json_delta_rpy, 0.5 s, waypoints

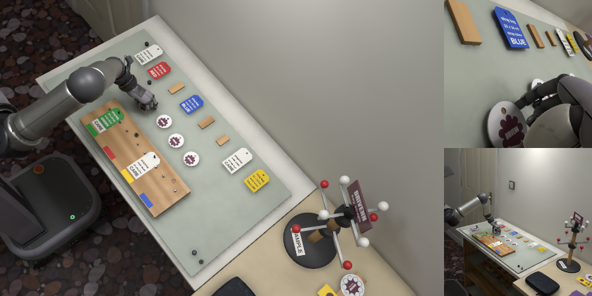R 502 -166 23, 2 -2 -100, 44 -90 2, 35, tips 12 6 104, 12 71 105, 5 37 62, -8 34 55. Base. Camera 117 -827 1314, 35 26 -90, 76 -64 11

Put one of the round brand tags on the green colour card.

{"arm": {"position": {"x": -1.7, "y": 1.0, "z": 29.5}, "rotation": {"roll": -0.1, "pitch": 0.1, "yaw": -0.1}, "grip": 0.24, "thumb": {"thumb_x": 0.0, "thumb_y": 2.5, "thumb_z": 0.0}, "index": {"index_x": -0.1, "index_y": -3.3, "index_z": 0.0}, "middle": {"middle_x": 0.0, "middle_y": 0.0, "middle_z": -1.2}, "ring": {"ring_x": 0.0, "ring_y": 0.0, "ring_z": -1.7}}, "base": {"forward": 0.0, "left": -0.4, "turn_left": 0.0}}
